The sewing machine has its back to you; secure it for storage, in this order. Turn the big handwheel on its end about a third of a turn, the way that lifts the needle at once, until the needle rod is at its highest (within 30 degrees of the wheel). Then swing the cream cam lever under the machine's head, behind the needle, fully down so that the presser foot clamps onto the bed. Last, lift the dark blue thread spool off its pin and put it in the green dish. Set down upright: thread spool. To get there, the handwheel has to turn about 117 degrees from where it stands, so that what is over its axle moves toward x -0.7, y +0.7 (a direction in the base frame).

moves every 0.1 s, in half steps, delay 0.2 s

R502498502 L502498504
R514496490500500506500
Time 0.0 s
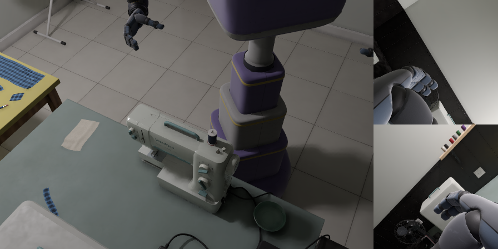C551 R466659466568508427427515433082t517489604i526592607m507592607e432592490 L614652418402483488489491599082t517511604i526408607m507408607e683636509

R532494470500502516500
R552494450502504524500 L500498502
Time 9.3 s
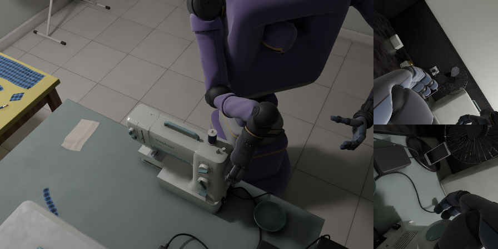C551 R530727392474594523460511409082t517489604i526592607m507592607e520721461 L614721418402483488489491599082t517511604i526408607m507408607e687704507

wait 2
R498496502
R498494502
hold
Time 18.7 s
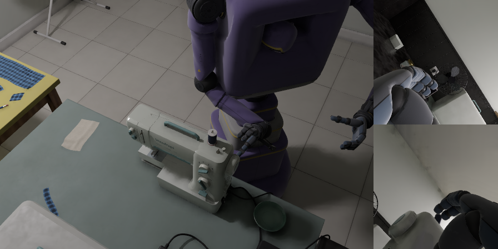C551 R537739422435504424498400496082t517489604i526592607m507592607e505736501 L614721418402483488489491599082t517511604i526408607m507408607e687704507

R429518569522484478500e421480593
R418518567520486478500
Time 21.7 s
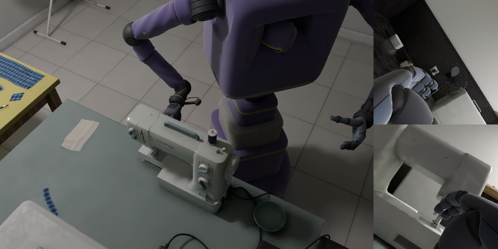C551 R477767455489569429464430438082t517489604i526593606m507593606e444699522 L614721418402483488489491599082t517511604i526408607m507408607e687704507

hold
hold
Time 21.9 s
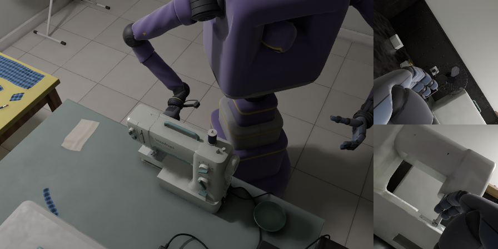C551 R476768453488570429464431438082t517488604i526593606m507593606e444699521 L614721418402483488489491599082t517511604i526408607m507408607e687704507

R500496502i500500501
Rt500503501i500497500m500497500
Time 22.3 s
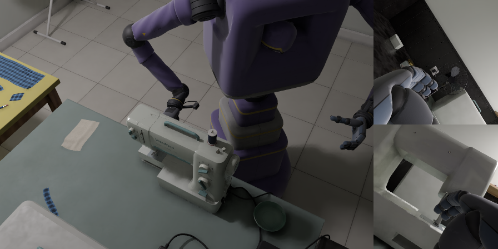C551 R475768452489570429464431438082t517489604i526592607m507592607e444699521 L614721418402483488489491599082t517511604i526408607m507408607e687704507

R556478528500508498500t500513501i500488500m500488500
R564452508500518496500t500508500i500495500m500495500
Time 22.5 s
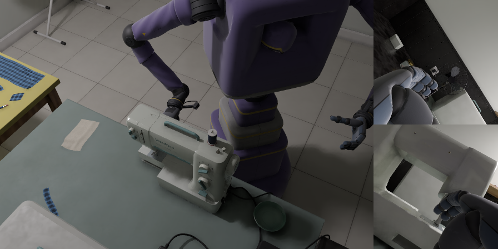C551 R476768453489570429464431438080t517492605i526588607m507588607e444699521 L614721418402483488489491599082t517511604i526408607m507408607e687704507

R564430486500526494500t500502500m500499500e530532516
R558420470500532492500t500503499i500495500m500495500
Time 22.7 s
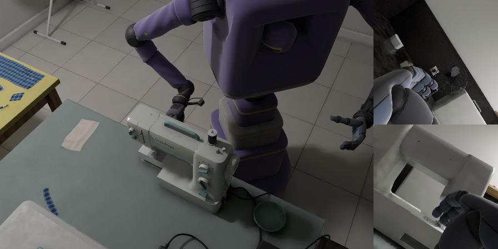C551 R482766456487570430462431438063t517501606i526580607m507580607e447701525 L614721418402483488489491599082t517511604i526408607m507408607e687704507

R554416462502532492500
R552414460502532494500i500496500m500496500
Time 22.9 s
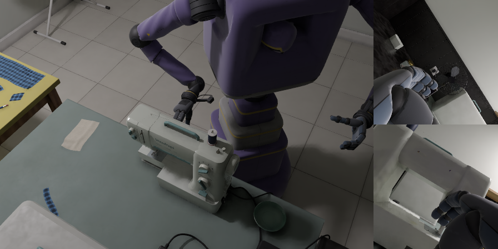C551 R489759455482570431455432442058t517504606i526578607m507578607e450705527 L614721418402483488489491599082t517511604i526408607m507408607e687704507

R552412460502532494500t500503500i500497500
R550412458504532492500t500501500i500499500e622584499
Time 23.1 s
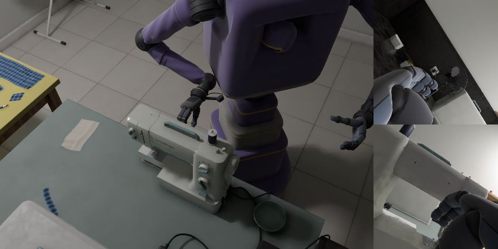C551 R494750451476571434446434448053t517506606i526574607m507574607e455710528 L614721418402483488489491599082t517511604i526408607m507408607e687704507

R548412458506530492500e658584501
R544412458510528494500e664572469
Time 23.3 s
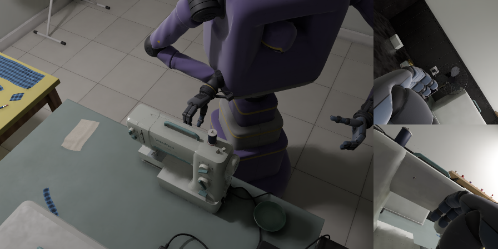C551 R500741446470572438438436455050t517507605i526573607m507573607e464718527 L614721418402483488489491599082t517511604i526408607m507408607e687704507

R538408454514526496500
R532406452520522496500
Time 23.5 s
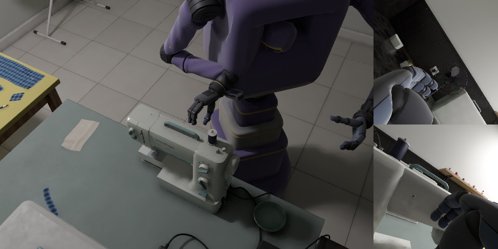C551 R506729441464576445430440463049t517508605i526573607m507573607e490731525 L614721418402483488489491599082t517511604i526408607m507408607e687704507

R526410450522514494500
R520412444524504492500e591492357
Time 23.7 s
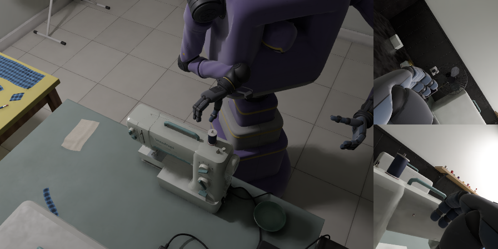C551 R509721437461578451426442466049t517508605i526573607m507573607e498734519 L614721418402483488489491599082t517511604i526408607m507408607e687704507

R514424442520490490500e549480362
R512438438512478488500e523476388
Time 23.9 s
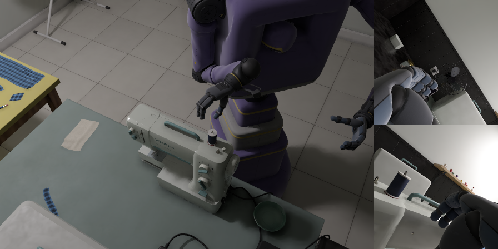C551 R511711432460583460423446466049t517507605i526573607m507573607e511736506 L614721418402483488489491599082t517511604i526408607m507408607e687704507

R508456442506470486500
R506470448500468484500
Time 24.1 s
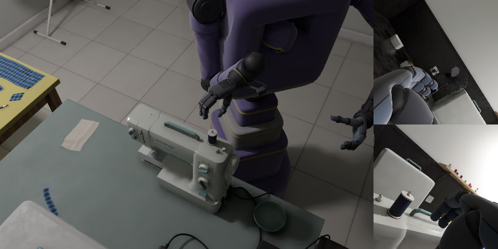C551 R513703425464587466422452460049t517507605i526573607m507573607e518734490 L614721418402482488489491599082t517511604i526408607m507408607e687704507

R504478458498470486500
R504482466498474488500
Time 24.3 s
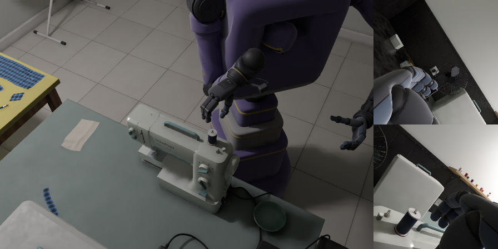C551 R515698419472590465424457450049t517507605i526573607m507573607e519731482 L614721418402483488489491599082t517511604i526408607m507408607e687704507

R502488478498482492500
hold
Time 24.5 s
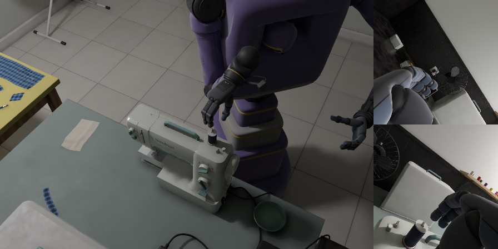C551 R515696414481591462428461442049t517507605i526573607m507573607e520730479 L614721418402483488489491599082t517511604i526408607m507408607e687704507

hold
hold
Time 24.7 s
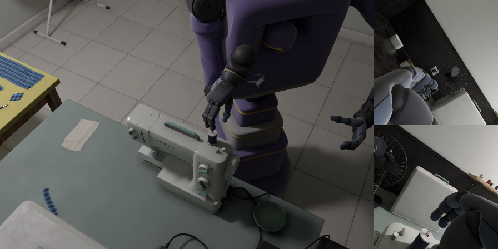C551 R516695411487591460432463437049t517507605i526573607m507573607e520729477 L614721418402483488489491599082t517511604i526408607m507408607e687704507

hold
R488512492
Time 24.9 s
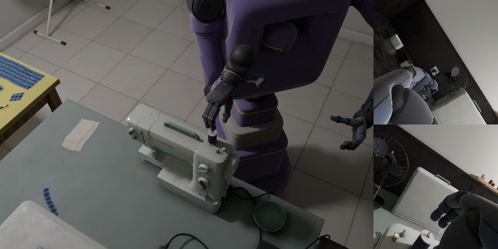C551 R516695411487591460432463437049t517507605i526573607m507573607e520729477 L614721418402483488489491599082t517511604i526408607m507408607e687704507

R478526484
R480536486
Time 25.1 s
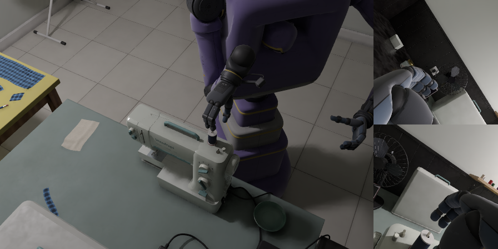C551 R515696410487591460432463437049t517507605i526573607m507573607e519730478 L614721418402483488489491599082t517511604i526408607m507408607e687704507

R488536494
R494530498
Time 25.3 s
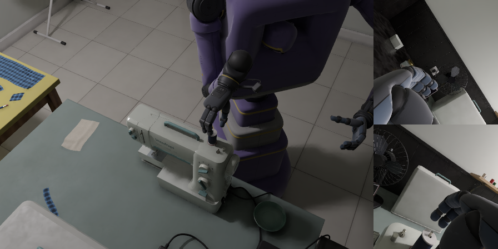C551 R513700408487591460432463437049t517507605i526573607m507573607e517731480 L614721418402483488489491599082t517511604i526408607m507408607e687704507

R498522498
hold
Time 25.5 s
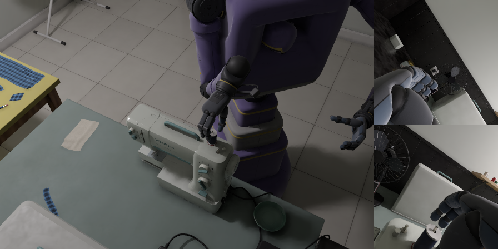C551 R513703407487591460432463437049t517507605i526573607m507573607e515732483 L614721418402483488489491599082t517511604i526408607m507408607e687704507

R498502502
hold
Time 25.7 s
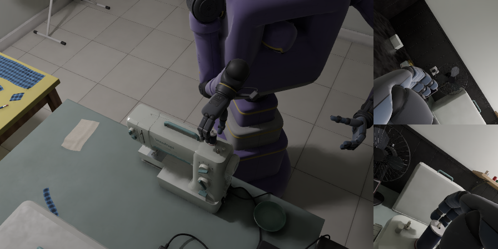C551 R513705407487591460432463437049t517507605i526573607m507573607e515733485 L614721418402483488489491599082t517511604i526408607m507408607e687704507

hold
Rt500506500i500495500m500495500
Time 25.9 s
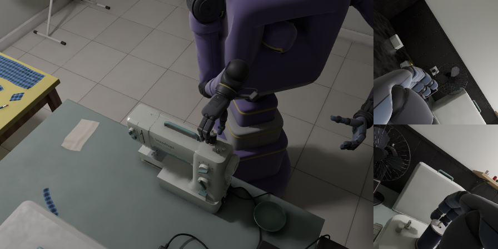C551 R512705407487591460432463437049t517507605i526573607m507573607e515733485 L614721418402483488489491599082t517511604i526408607m507408607e687704507

hold
Ri500495500m500495500
Rt500504500i500495500m500495500
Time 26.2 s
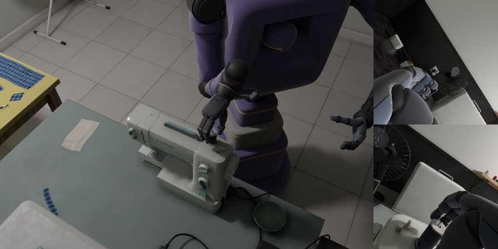C551 R512705407487591460432463437045t517510605i526570607m507570607e515733485 L614721418402483488489491599082t517511604i526408607m507408607e687704507

Rt500504500i500495500m500495500
Ri500495500m500495500
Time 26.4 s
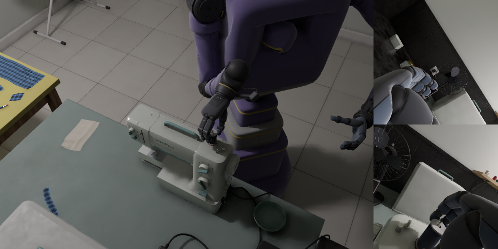C551 R512705407487591460432463437040t517512605i526568607m507568607e515733485 L614721418402483488489491599082t517511604i526408607m507408607e687704507

Rt500504500i500495500m500495500
Rt500504500i500495500m500495500
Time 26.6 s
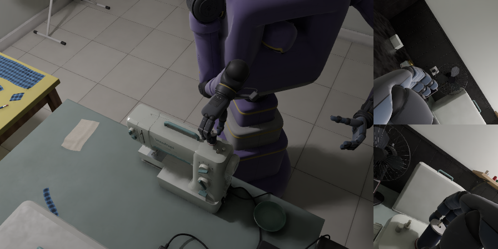C551 R512705407487591460432463437035t517514605i526565607m507565607e515733485 L614721418402483488489491599082t517511604i526408607m507408607e687704507

Ri500495500m500495500
Rt500504500i500499500m500494500
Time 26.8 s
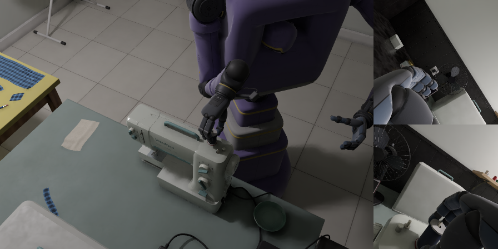C551 R512705407487591460432463437030t517516605i526562607m507562607e515733485 L614721418402483488489491599082t517511604i526408607m507408607e687704507

Rt500504500i500501500m500494500
Rt500499500m500494499
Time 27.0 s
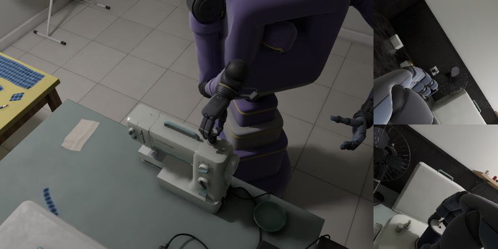C551 R512705407487591460432463437025t517519605i526560607m507560607e515733485 L614721418402483488489491599082t517511604i526408607m507408607e687704507

Rm500493499
hold
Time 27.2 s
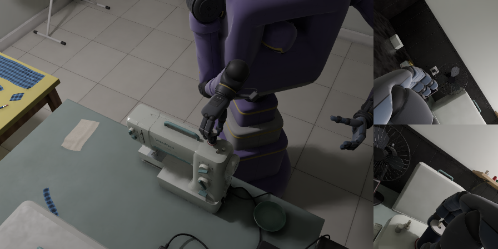C551 R512705407487591460432463437024t517520606i526559607m507559607e515733485 L614721418402483488489491599082t517511604i526408607m507408607e687704507

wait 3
Rt500503500i500497499m500497499
Rt500510498i500492497m500495498
Rt501516496i500488495m500493497
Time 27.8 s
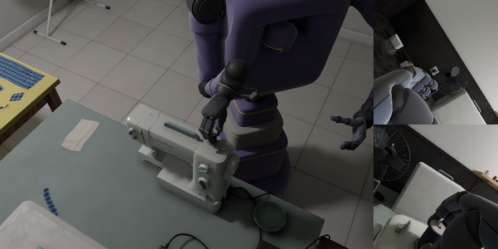C551 R512705407487591460432463437025t517518606i526559607m507559607e515733485 L614721418402483488489491599082t517511604i526408607m507408607e687704507

R500496504t501517495i500487495m500492497
R500490504t502516496i500487495
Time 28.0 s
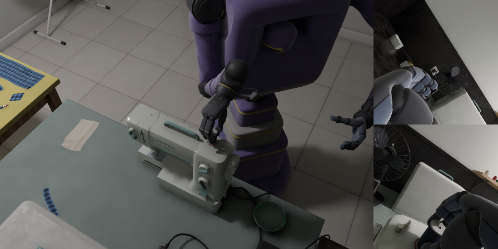C551 R512705407487591460432463437022t517520605i526558607m507558607e515733485 L614721418402483488489491599082t517511604i526408607m507408607e687704507

R500480504
R500464504
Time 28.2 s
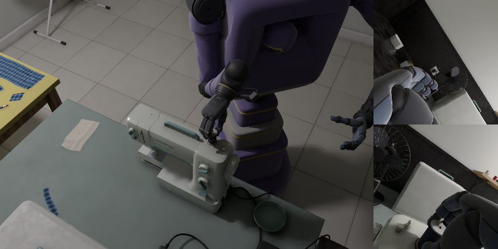C551 R512705407487591460432463437021t516521605i526558606m507558606e515733484 L614721418402483488489491599082t517511604i526408607m507408607e687704507

R502452502
R502444502
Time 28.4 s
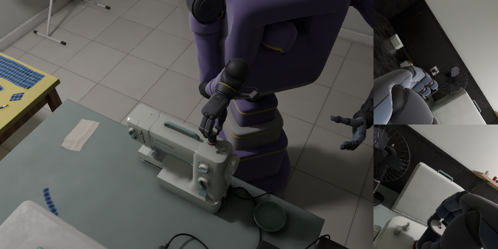C551 R512702407487591460432463437020t516521605i526557606m507557606e516732482 L614721418402483488489491599082t517511604i526408607m507408607e687704507

R500440502t502513497i500489497m500494499
R500448502t502511498i500492498m500495499
